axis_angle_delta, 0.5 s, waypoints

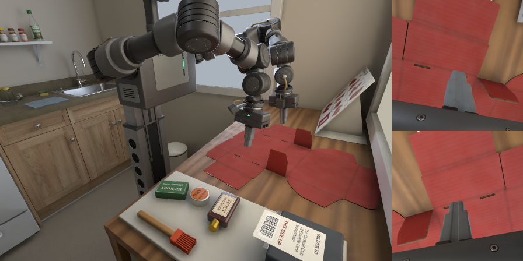R 514 -57 90, -3 -12 -99, -97 25 0, 0. L 568 220 89, 10 11 -99, 99 -12 9, 0. Base. Camera 733 -659 431, -54 73 -42, 82 58 -5

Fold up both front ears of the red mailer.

right position: -11.6 -4.8 -3.4; rotation: -0.86 0.30 -0.41 8.0; gripper: 0.0
left position: -9.1 8.7 -3.4; rotation: 0.83 0.38 0.41 9.7
base: 0.0 0.0 0.0
